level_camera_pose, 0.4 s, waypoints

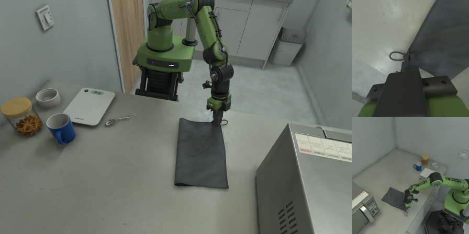R 216 645 607, 11 98 -14, -75 0 -66, 3. Camera 684, 4 72 69, 100 -6 0
R554661402511598486425500434003

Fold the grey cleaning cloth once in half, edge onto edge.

R554661402511598487425500434034
